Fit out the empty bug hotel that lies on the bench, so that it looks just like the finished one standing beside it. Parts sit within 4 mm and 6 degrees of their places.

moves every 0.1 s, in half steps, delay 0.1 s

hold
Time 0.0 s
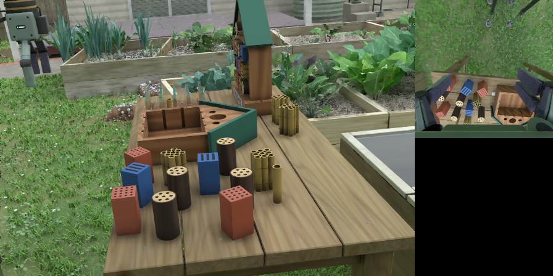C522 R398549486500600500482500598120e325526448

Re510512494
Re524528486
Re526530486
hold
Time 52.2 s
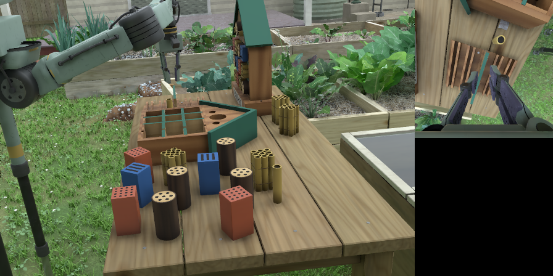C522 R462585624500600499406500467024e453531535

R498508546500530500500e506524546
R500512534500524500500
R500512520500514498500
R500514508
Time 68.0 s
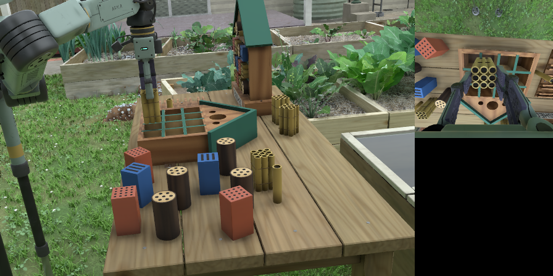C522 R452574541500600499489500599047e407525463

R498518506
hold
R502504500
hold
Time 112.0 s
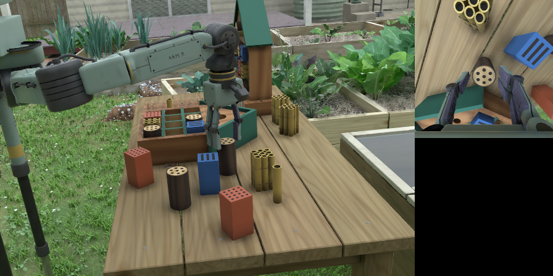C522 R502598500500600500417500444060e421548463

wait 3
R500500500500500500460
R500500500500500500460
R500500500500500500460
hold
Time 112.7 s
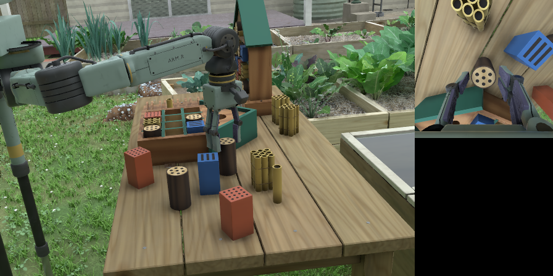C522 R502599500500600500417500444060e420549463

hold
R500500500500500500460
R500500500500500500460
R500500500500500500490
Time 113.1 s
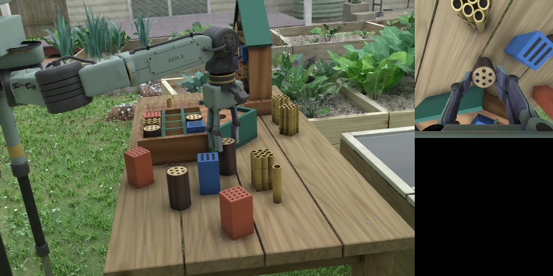C522 R502599500500600500417500444048e420549463

R500500500500500500490
R500500500500500500490
hold
hold
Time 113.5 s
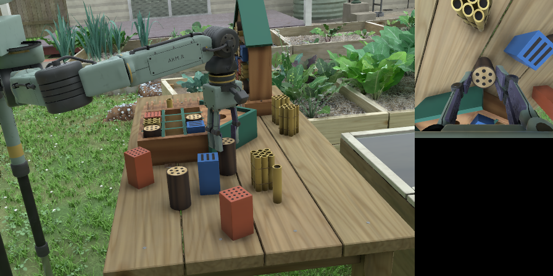C522 R502599500500600500417500444047e421549463

R500498500
R500488500
R500472502
R500444506500502500500
R500422514500504500500e508458516
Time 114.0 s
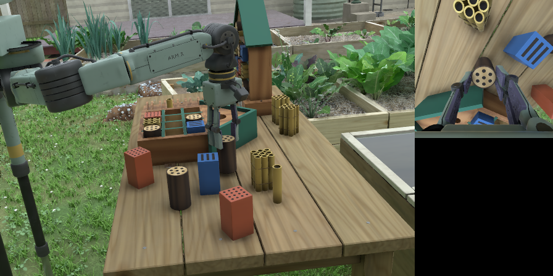C522 R502595501500600500417500444047e421546464

R500410532500508500500e512448524
R498414550500512500500e518450530
R496432570500518502500e524460534
R496448586500524502500e528464538
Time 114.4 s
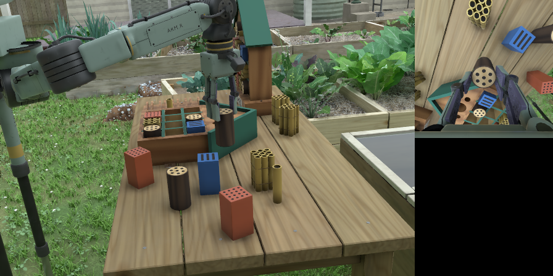C522 R502579507500600500414500449047e423538468

R496468596500526500500e530470540
R496486600500528500500e530480540
R496498600500528500500e534486542
R496500602500528500500e534486544
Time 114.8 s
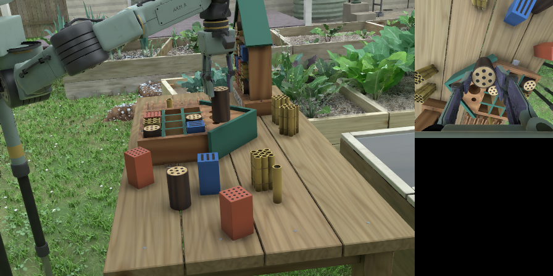C522 R501571527500600500406500466047e429532477

R494506604500528500500e534488546
R494510596500526500500e532492546
R496518574502520500500e524498534
R498522548502514500500
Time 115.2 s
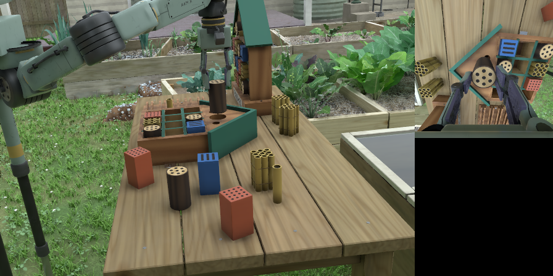C522 R500572548500600499401500486047e437529487

R498522522
R500518506
R500510500
R500504498
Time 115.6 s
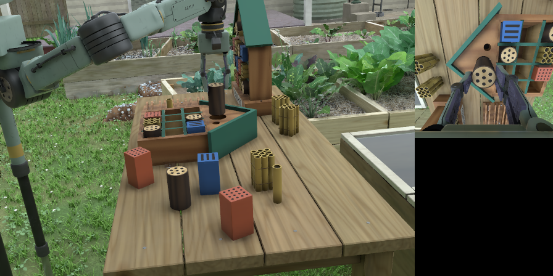C522 R499577555500600500400500492047e439530489

hold
hold
hold
R500508502
R502518504500502500500
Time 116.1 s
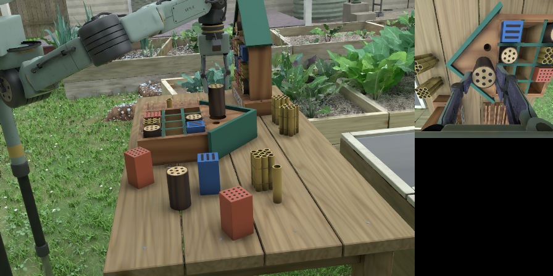C522 R499577555500600500400500492047e439531489

R502524502
R500528500
R498540500e500514492
R500554500e502520492
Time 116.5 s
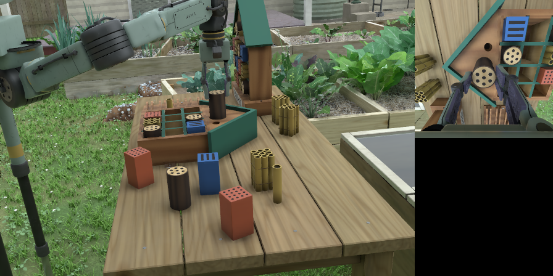C522 R499583555500600500400500493047e440533489

R500558500e504524492
R500552500e502522492
R500538500
R498524500
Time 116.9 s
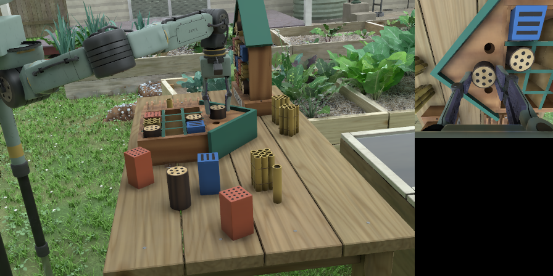C522 R500596555500600500400500493047e441539487

R500510500
R500502498
hold
hold
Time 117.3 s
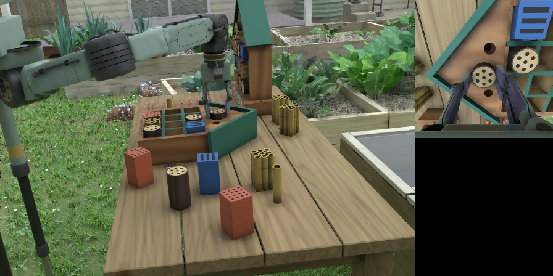C522 R499597555500600500400500493047e441540487

R500502500500500500512
hold
hold
hold
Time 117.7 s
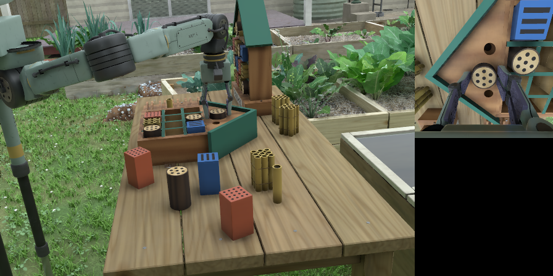C522 R499597555500600500400500493059e441540486

hold
hold
R500492500
R500480500
R500464490
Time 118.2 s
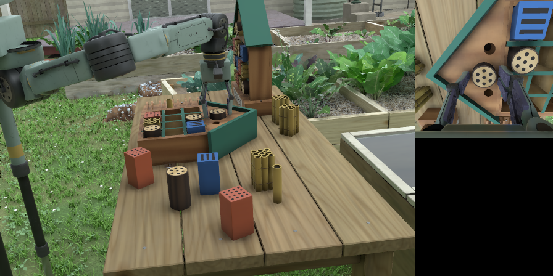C522 R499596555500600500400500493059e441539487

R502452474
R502452450e476476480
R502462422e466484464
R504474402e458492454
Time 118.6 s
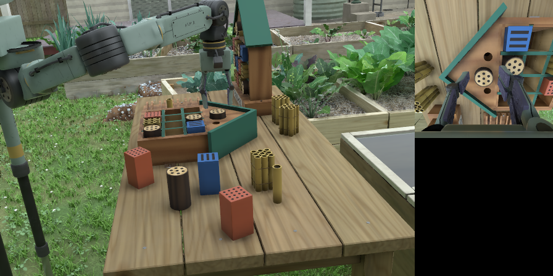C522 R500587547500600500400500493059e438536484

R504484396e458498454
R502492394e458502456
R502496396e462506460
R504498394e462506464
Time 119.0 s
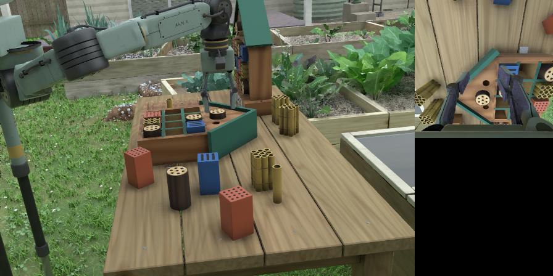C522 R500583525500600501400500493059e429535474

R504498392498500500500e464504468
R504500394e466510470
R504500394e470508474
R504500394e472508478
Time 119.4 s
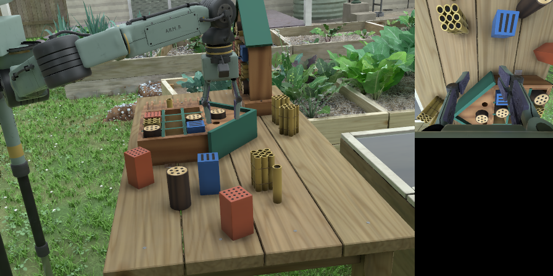C522 R502583499500600500400500493059e419537465

R502500396e476506482
R502502394e480508484
R504500396e484508488
R504500398e490506492
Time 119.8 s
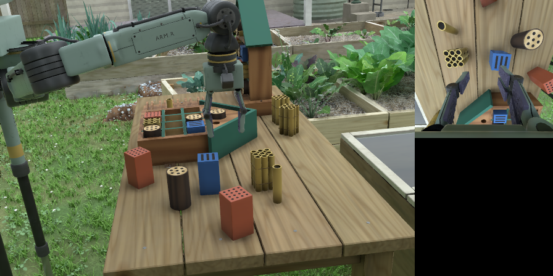C522 R502583479500600500400500493059e416539463

R504502400e494504496
R502502414e498504498
R502502438e502504500
R502506464
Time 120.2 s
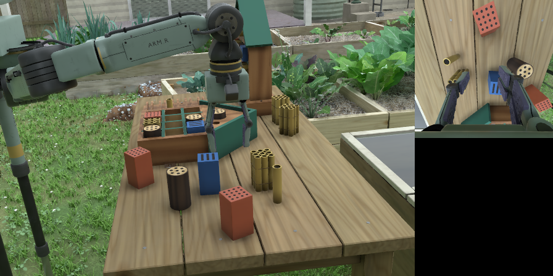C522 R503583458500600500400500493059e415540461

R502512488
R502512498
R500506500
R500502500
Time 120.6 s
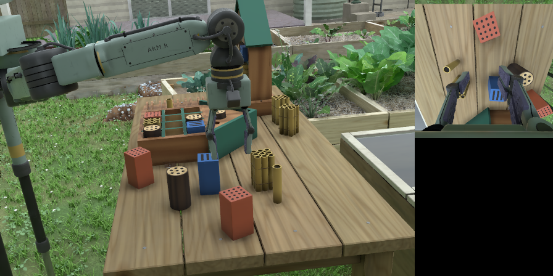C522 R503585456500600500400500493059e415541461

hold
hold
B504500500
R500500502 B516500500
B532501500
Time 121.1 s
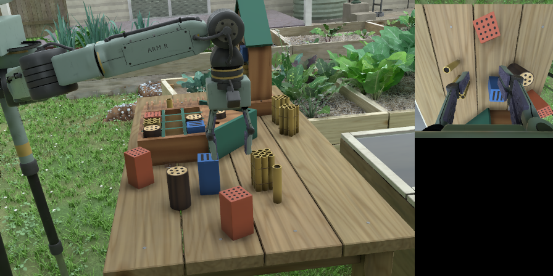C522 R503585456500600500400500493059e415541461

B544502500
B548502500
B542501500
B530501500
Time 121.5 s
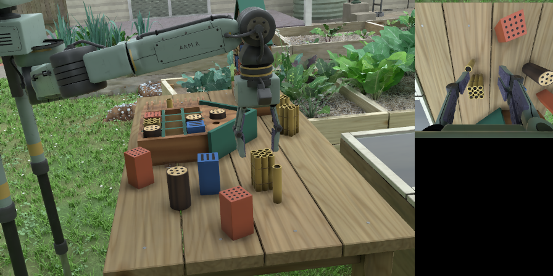C522 R520586458500600500400500493059e432541463

B513501500
hold
hold
hold
